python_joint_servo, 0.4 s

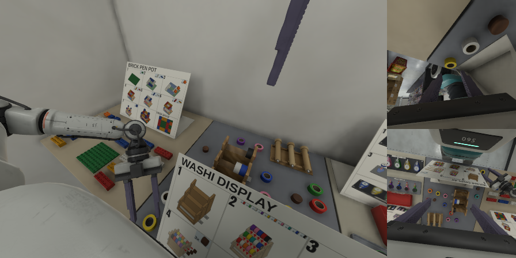R joints 154 6 -116 69 -27 102 -126, 372 -28 454, 0 0 -100, 0 100 0, 128. L joints 102 83 -126 125 -57 76 74, 189 237 64, -51 -49 -71, 70 -72 0, 58. Torso joints 383. Base. Camera 144 44 512, 67 39 -63, 51 -86 0
right.servo_j([2.681, 0.113, -2.030, 1.210, -0.470, 1.786, -2.193])
right.gripper.move(0.128)
left.servo_j([1.783, 1.441, -2.206, 2.186, -0.989, 1.334, 1.300])
left.gripper.move(0.058)
torso.move(0.383)
base.move(0.000, 0.000, 0.000)

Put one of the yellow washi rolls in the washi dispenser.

right.servo_j([2.683, 0.115, -2.032, 1.217, -0.469, 1.782, -2.192])
left.servo_j([1.608, 1.389, -2.153, 2.126, -1.034, 1.247, 1.242])
torso.move(0.384)
